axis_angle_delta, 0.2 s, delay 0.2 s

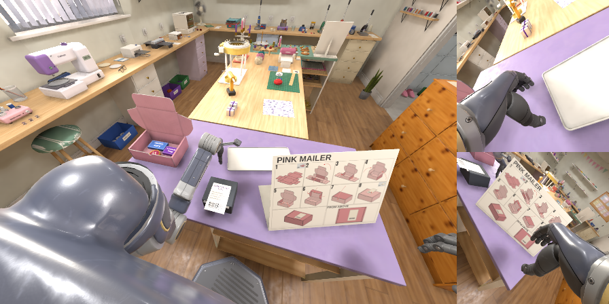R 377 -341 1012, 12 13 -98, 65 73 18, 60, tips 15 9 125, 21 84 126, 4 84 125, -13 85 121, -28 87 109. L 511 348 838, 8 -5 -100, -82 -58 -3, 79, tips 15 0 124, 21 -94 125, 4 -94 125, -12 -94 122, -28 -95 107. Base. Head 32 48. Camera 99 41 1430, 56 36 -74, 53 -85 0

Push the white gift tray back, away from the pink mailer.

right position: 0.0 0.0 0.0; thumb: 0.0 0.0 0.0; index: 0.0 0.0 0.0; middle: 0.0 0.0 0.0; ring: 0.0 0.0 0.0; little: 0.0 0.0 0.0
left position: 1.5 -2.5 -2.0; rotation: 0.51 0.86 0.00 0.1; gripper: 7.9; thumb: 0.0 -0.1 0.0; index: 0.0 0.0 0.0; middle: 0.0 0.0 0.0; ring: 0.0 0.0 0.0; little: 0.0 0.0 0.0
base: 0.0 0.0 0.0
head: -0.1 0.0
